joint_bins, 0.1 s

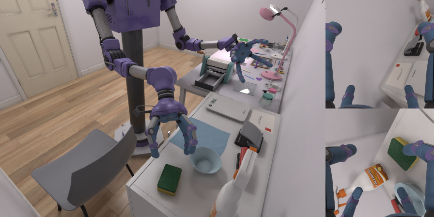R joints 35 7 68 -7 -67 -72, 851 -444 930, 67 -46 -59, 15 85 -50, 133, tips 0 -76 179, 76 0 179, 0 76 179, -76 0 179. L joints 16 17 91 90 -45 54, 782 228 1046, 83 -55 -7, -53 -83 17, 195, tips 0 110 179, 110 0 179, 0 -110 179, -110 0 179. Camera 1094 -735 1388, -57 56 -60, 68 73 4

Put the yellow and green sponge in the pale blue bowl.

131 130 118 126 138 128 170 128 129 128 126 128 128 128 126 128 131 128 128 128 128 128 128 128 128 255 128 128 128 128 128 128 128 128 128 128 128 128
